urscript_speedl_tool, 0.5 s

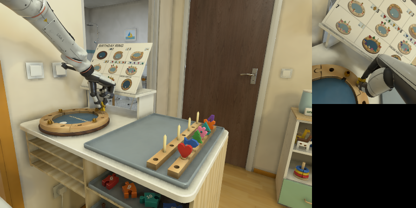R -273 238 911, 4 100 6, 56 -7 83, 0, tips 22 53 176, 23 79 178, 9 64 89, -14 61 79, -31 60 72. Base. Camera 326, 1 24 97, 100 -4 0

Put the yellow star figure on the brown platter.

speedl(in_tool([-0.001, -0.001, 0.019, 0.00, 0.00, 0.00]), a=5)
rq_move(255)
set_thumb([0.000, 0.000, 0.000])
set_index([0.000, 0.000, 0.000])
set_middle([0.000, 0.000, 0.000])
set_ring([0.000, 0.000, 0.000])
set_little([0.000, 0.000, 0.000])
set_base([0.000, 0.000, 0.000])
